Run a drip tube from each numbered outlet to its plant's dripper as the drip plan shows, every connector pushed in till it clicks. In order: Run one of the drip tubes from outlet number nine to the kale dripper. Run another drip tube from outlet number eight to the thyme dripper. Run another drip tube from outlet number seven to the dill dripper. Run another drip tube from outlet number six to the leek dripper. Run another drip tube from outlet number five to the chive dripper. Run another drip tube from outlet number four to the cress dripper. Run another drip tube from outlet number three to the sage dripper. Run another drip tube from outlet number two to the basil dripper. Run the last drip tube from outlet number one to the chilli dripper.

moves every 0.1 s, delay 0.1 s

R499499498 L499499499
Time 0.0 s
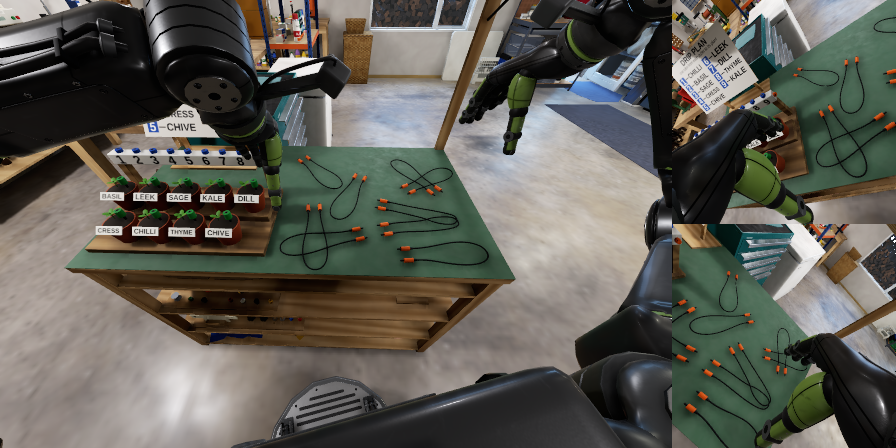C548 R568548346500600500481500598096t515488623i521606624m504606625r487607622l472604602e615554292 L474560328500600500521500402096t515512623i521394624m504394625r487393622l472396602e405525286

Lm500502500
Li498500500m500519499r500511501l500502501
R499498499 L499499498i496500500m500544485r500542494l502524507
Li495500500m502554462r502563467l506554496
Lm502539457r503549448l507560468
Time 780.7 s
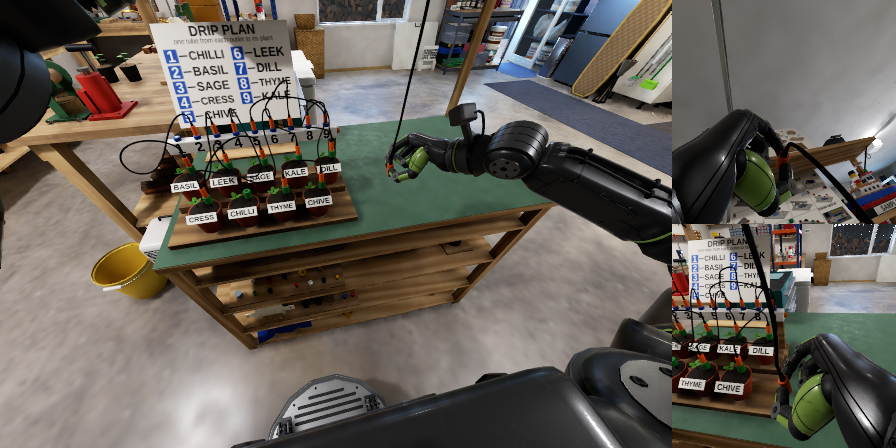C548 R527573354432573510497484599002t518534606i520557608m507546562r490543556l478542550e621561282 L520459371554501584502600498002t518466606i519444608m507455563r490457556l479459551e436507287

R469478505500503501500 L454531505489494491500e468502493
R472479504500503501500 L458530504488494491500
R473479504500503501500 L459530504488494491500
R473479504500503500500 L459529504489494492500e473509494
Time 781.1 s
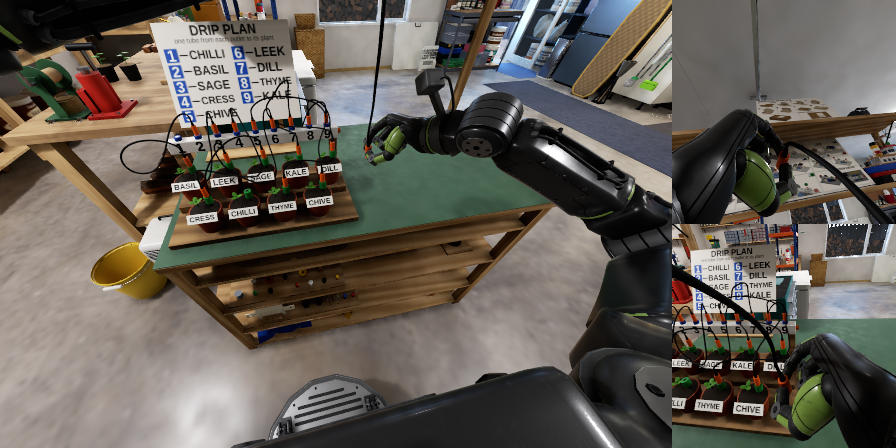C548 R515564356432572512501484599002t518534606i520557608m507546562r490543556l478542550e612564296 L501473374546508588517597482002t518466606i519444608m507455563r490457556l479459551e422509284

R471480504500503500500 L457529504489493492500e475508493
R471479504500503501500 L456529504489493491500e476509493
R471479504500503501500 L456530505489494491500e476511493
R471480504500502500500 L457529505489494491500e477511492
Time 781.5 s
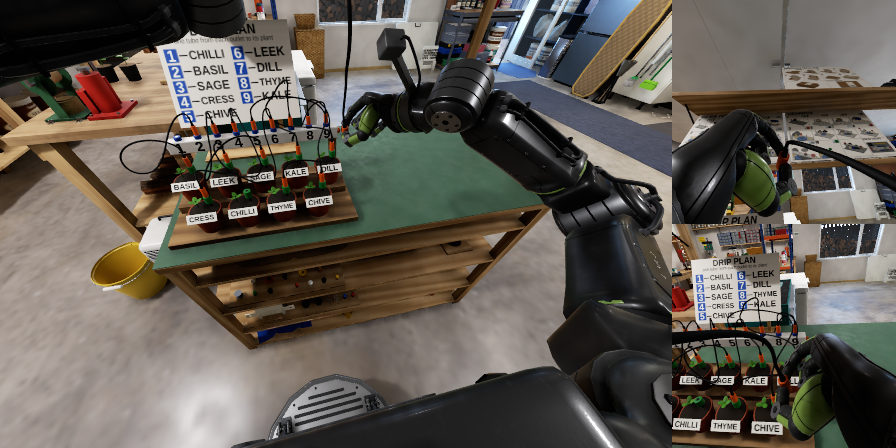C548 R503555359432572515506485599002t518534606i520557608m507546562r490543556l478542550e599562308 L482487377539518590532589468002t518466606i519444608m507455563r490457556l479459551e410514282

R472480504500502500500 L457529505489494491500e479511492
R472479504500503501500t502507497i500492495 L457530505489494491500e480511491
R472479504499503501500 L457530504489494491500e481511491
R472479504500503501500 L457529504489493491500t501496498i501506496e482511491
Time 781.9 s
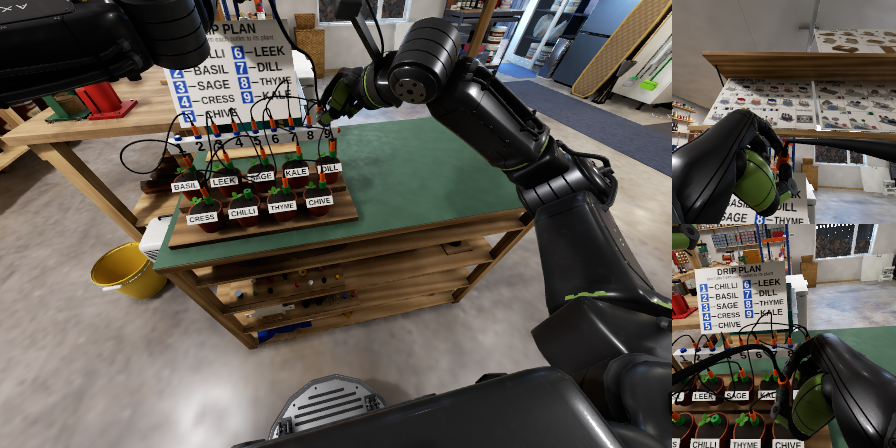C548 R491546362432571517509486599002t518534606i519557608m507546562r490543556l478542550e586556317 L463501380535527590547577458002t518466606i519444608m507455563r490457556l479459551e400518278

R472479504500503501500 L457529505489494491500t501498499i501504497e483512492
R472480505500503500500 L457529506489494491500m500500501r500500501l500500501e484511491
R472480505500503501500 L457529506488494491500e486510491
R472479504500503501500 L457530505488494492500r500500501e488509492
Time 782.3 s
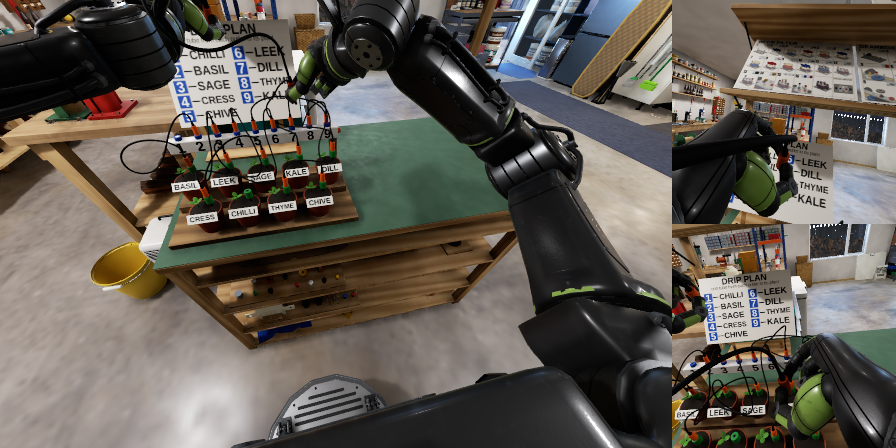C548 R479538365432571519514487598002t519534606i518557608m507545562r490543556l478542550e572549321 L444515383531538587561562451002t518467607i519443608m507455563r490457556l478459551e392524274

R473479504500503501500 L458529505489494492500e489510493
R473479504500503501500 L458529505489493491500e490510494
R473480504500503501500 L457530506489493491500e492509495
R473479504500503501500 L458529506489494491500e494508496
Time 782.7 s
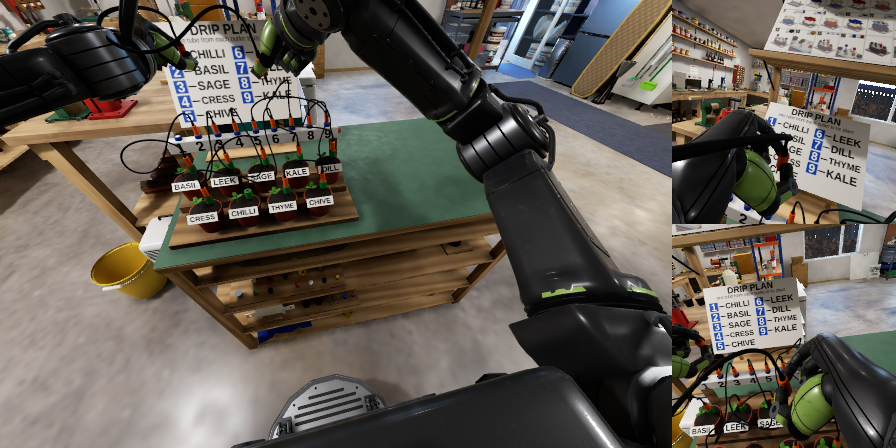C548 R466530367432570522518487598002t519534606i518557608m507545562r490543556l478542550e558541323 L425530386529549582573544448002t518467607i519443608m507455564r490457557l478459552e387528270

R474480505500503501500 L458529506489494491500e495508497
R474479504500503501500 L458529505489494492500i501506498m500500501r500500501e497508500
R474479504500503501500 L458529506489494492500e499508503
R474480504500503501500 L459529507489494491500i501506497r499500500e501509505
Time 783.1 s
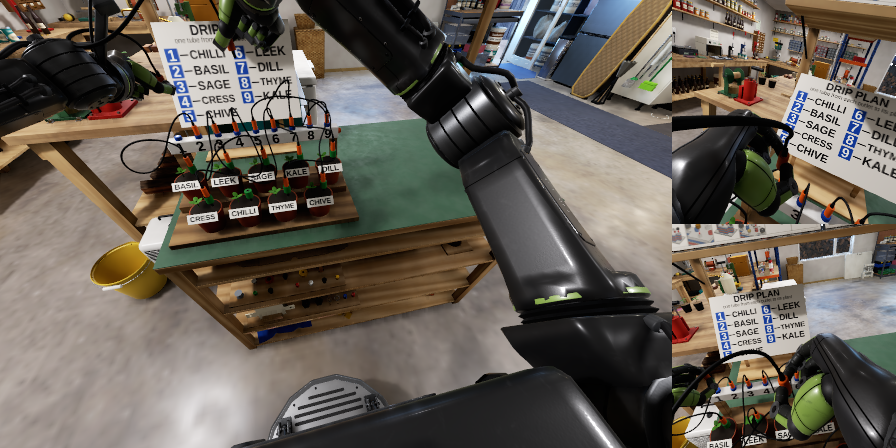C548 R454521370432570524522488597002t519534606i518557608m507545562r490543556l478542550e543533321 L405544389529558576583525450002t518467607i519443608m507455564r490457557l478459552e384531268

R476482504e470479486 L461530508490494491500t500496498m500500499r499500499e504509509
R486488502 L465534510491494492500l500500499
R498494500501501501500 L473536514492494494500i501506496m500500498r500499499
L489533517495497497500t500495498i502507496r500499499
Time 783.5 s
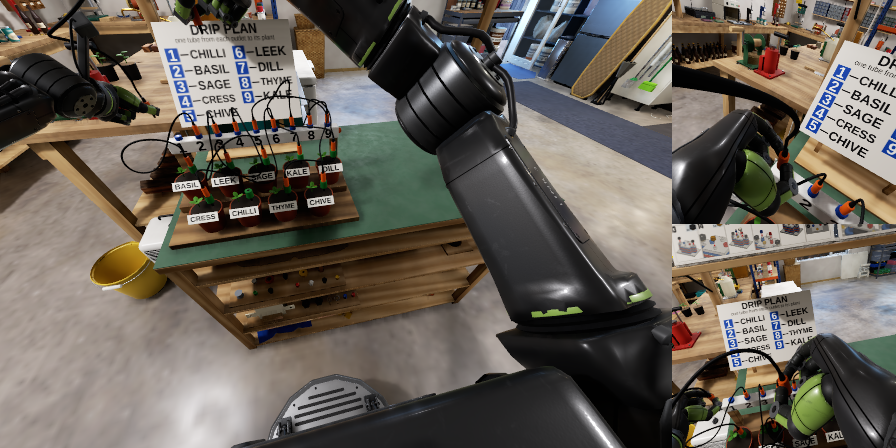C548 R444514372433570525525489596002t519534606i518556608m507545562r490543556l478542550e532525316 L388559392531565569589505455002t518467607i519444608m507455564r490457557l478459552e386536272

L503526517498499499500t500494497i502508495
L506514509t500493497r500500499
L503503501i501509495
R500498497500500500500t500507497 Lt500492496
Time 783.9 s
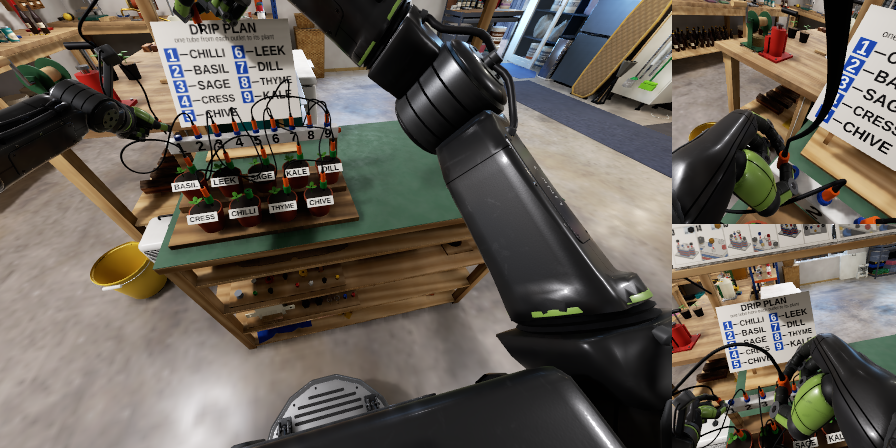C548 R444514372433569526526489596002t519534606i518556608m507545562r490543556l478542550e532525315 L385571399532568566590500457002t518466606i520444608m507455563r490457556l478459551e391541279

hold
R502499499 L502499499
Lt501494497i501508496
Lt500496498i500506497
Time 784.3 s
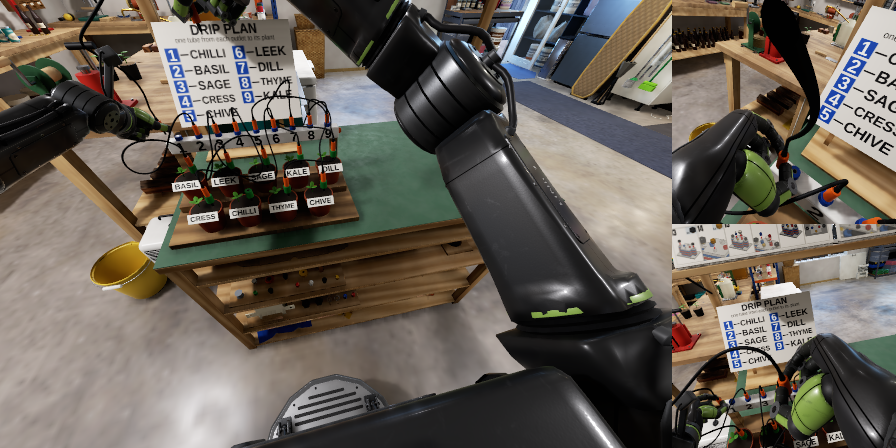C548 R444513372433569526526488596002t519534606i518557608m507545562r490543556l478542550e532525316 L385571399531568567590500457001t517466606i520444608m507455563r490457556l478459551e391542279

R503499499 L502498499t500497499i500505498m500500501
R504499499 L503498499r500501501l501500501
R504499500 Li501506497m500500502
L503498499
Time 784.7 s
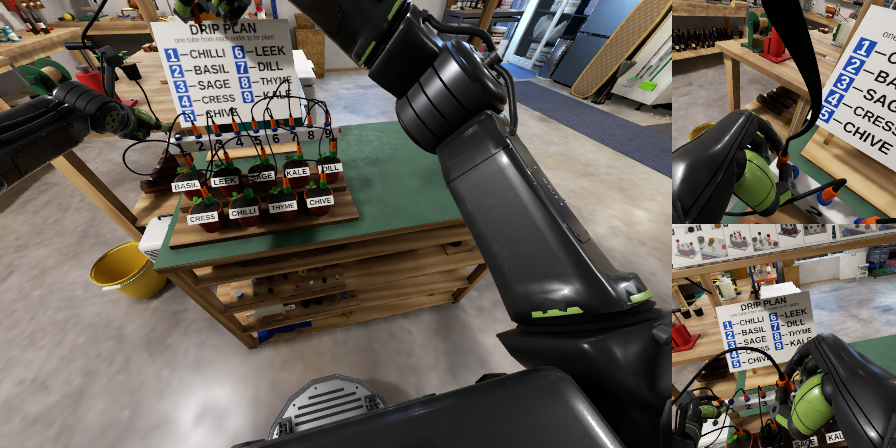C548 R445514372433569526526489596002t519534606i518557608m507545562r490543556l478542550e532525316 L385571399531568567590500457002t517466606i519443609m507455563r490457556l478459551e391542279

hold
L502499499
hold
hold
L504504507499501502500
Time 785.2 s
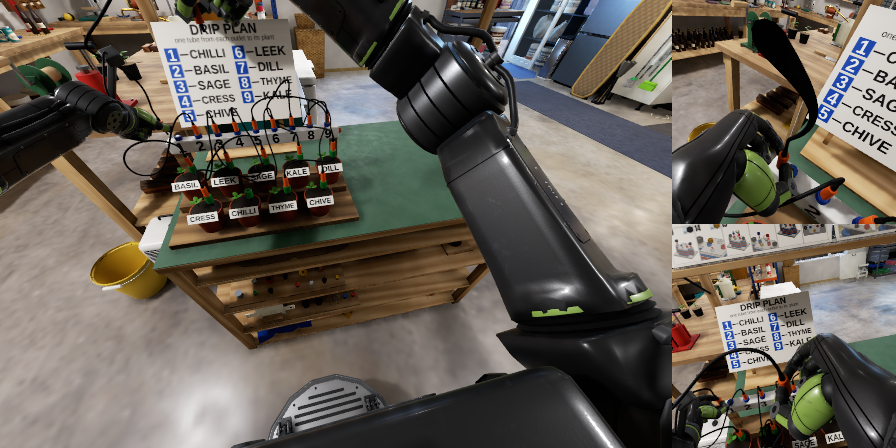C548 R445514373433569526526489596002t519534606i518557608m507545562r490543556l478542550e533525316 L386571399531568567590500457002t517466607i519443609m507455565r490458557l479459552e391542279

L508511517497502504500
L508511516497501504500r500500501l500500501
Rt499507497i502492495 L504506507t501495498i501507497
R502498498 L501503500m500500499r500499499l500500499
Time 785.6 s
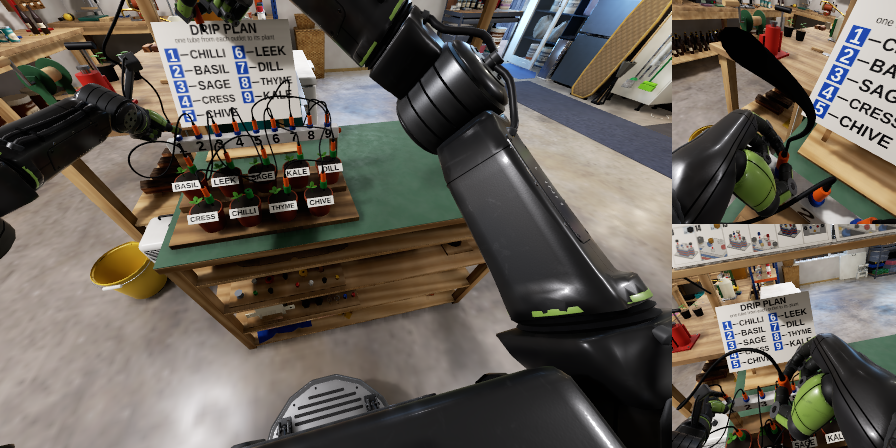C548 R445514373433569526526489596002t519534606i518557608m507545562r490543556l478542550e533525316 L388575405530571564590502456002t517466606i519444609m507455565r490458557l478459552e398544285

L500504497t500494497i501507496
L501505498i501508496m500500498
L501506499t500493497i502509496r500500499
Lt500492496i502510495
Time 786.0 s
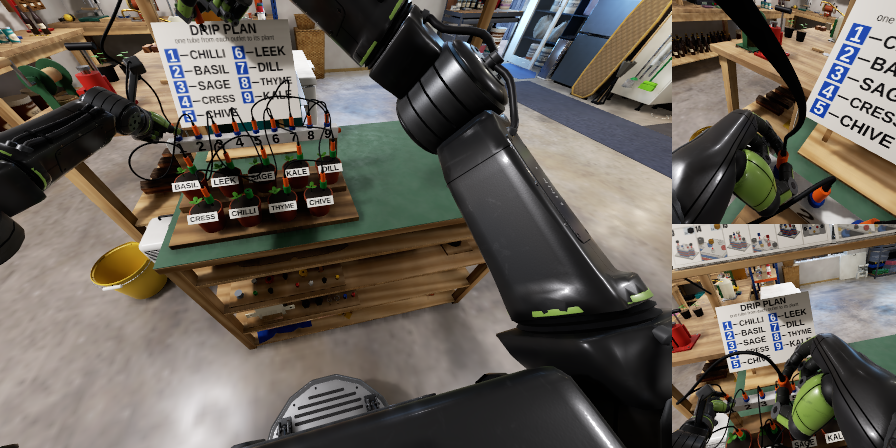C548 R445513373433569526526488596002t517534606i519557608m507545562r490543556l478542550e532525316 L388576405529571564590503456001t518466606i518444609m507455563r490457557l478459551e398545286

hold
hold
hold
hold
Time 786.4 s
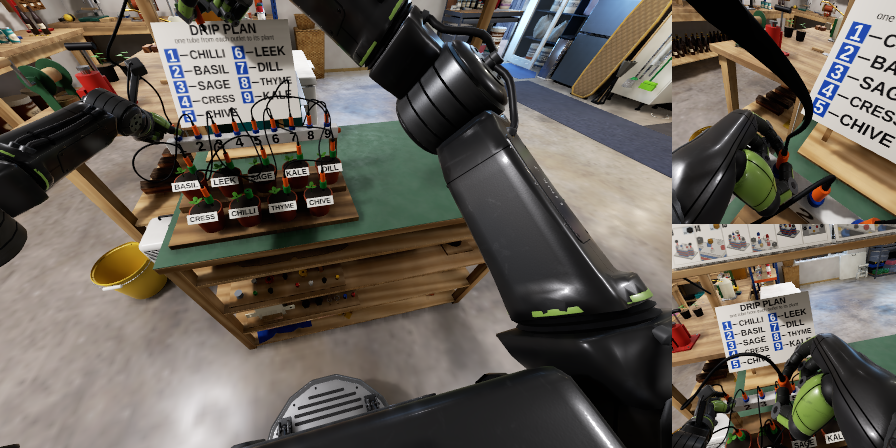C548 R445513373433569526526489596002t517534606i519557608m507545562r490543556l478542550e532525316 L388576405529571564590503456001t518466606i519444609m507455563r490457556l478459551e398545286

hold
hold
hold
hold
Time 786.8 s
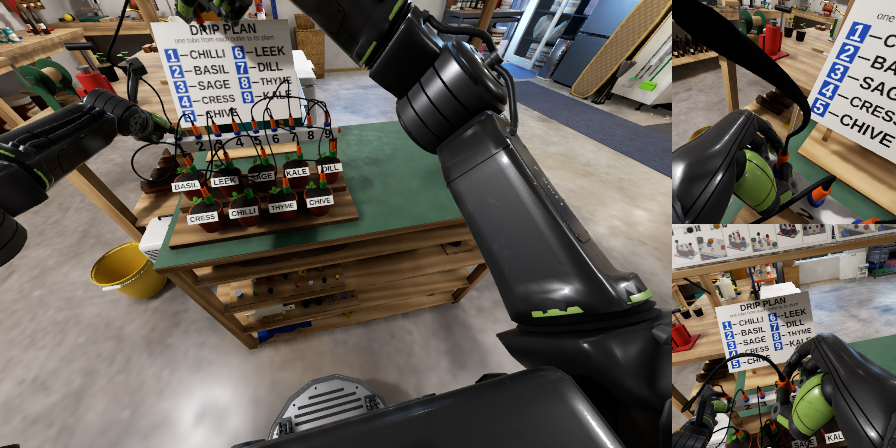C548 R445513373433569526526489596002t517534606i519557608m507545562r490543556l478542550e532525316 L388576405529571564590503456001t518466606i519444609m507455563r490457556l478459551e398545286

hold
Lt501486493i503514491m500500501
L501505498501500503500t502480488i504520486r500500501
L501507498502500505500t502478487i505521484r499500500e498501499
L501508498502500505500e499500499
L501509498502500506500m500499499r500500499
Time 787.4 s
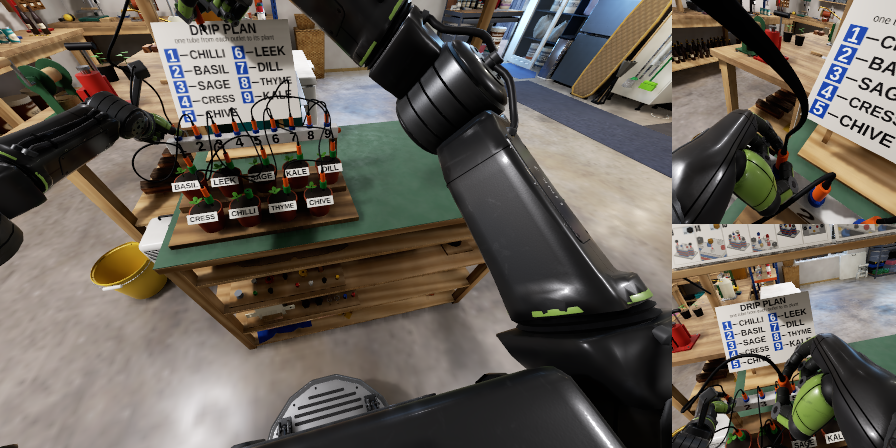C548 R445514373433569526526489596002t517534606i519557608m507545562r490543556l478542550e532525316 L388577405527571565589507456000t519465605i519444608m507455563r490457557l478459551e397545286

L500511498502500505500
L500511498501500504500
L499513497501500504500
L499513498501499504500
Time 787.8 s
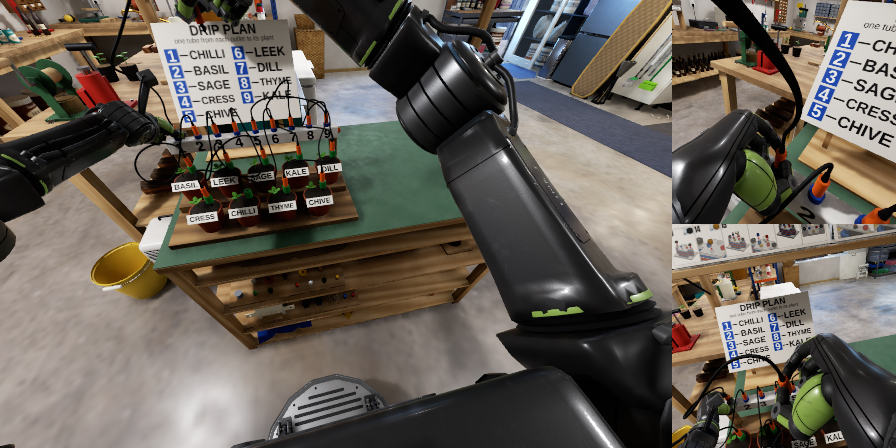C548 R445513373433569526526489596002t517534606i519557608m507545562r490543556l478542550e532525316 L388577406522570568588515456000t519464604i519445607m507455563r490457556l478459551e396545285

L498513498
L495506495500499501500t501485492i504518488
L495504494t501485491
Lt501484490
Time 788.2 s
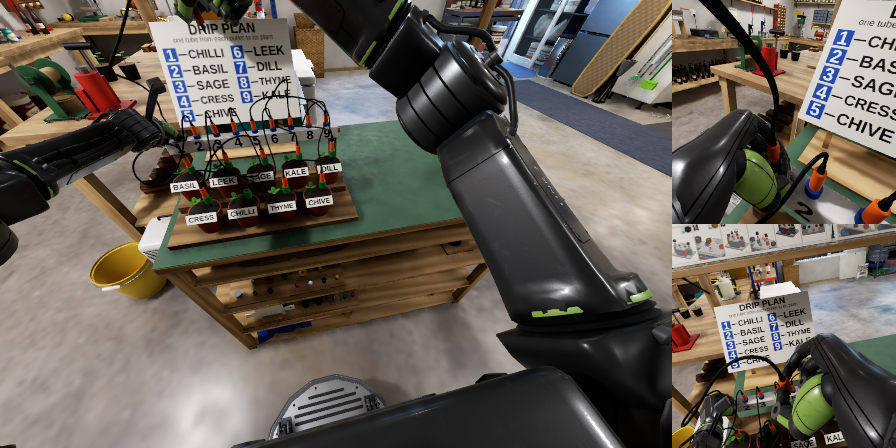C548 R445514373433569526526489596002t517534606i519557608m507545562r490543556l478542550e532525315 L389580406520570569588519456000t520459603i520450606m507454562r490457556l478459551e396545284

Lt501482489i504518486
hold
Rt502506497 L496504496t500489494i503511492m500501503r500501502l500501501
L496502497t498502500i499496498r500501504l501502506
L496501497t498511501i498485501m500501509r500500506l501501505
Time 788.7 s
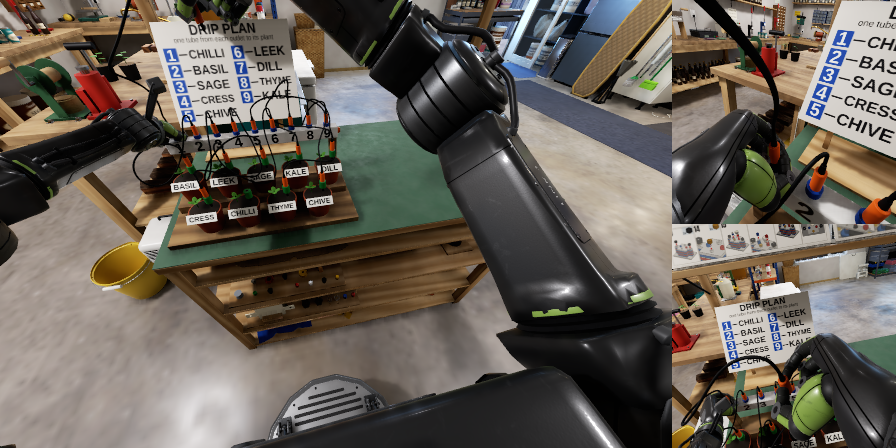C548 R445513373433569526526489596002t517534606i519557608m507545562r490543556l478542550e532525316 L389579406520570569587519455000t520459604i519450607m507455563r490458556l478459551e397545285

L496499498t498513502i498485501m500501506r500501504l500501503
L497498498t498512502i498487501m500500505r500500502l500500502
L500497498t497509502i499495500m500500503r500500502
Li500499500m500500504r500500502l501500502
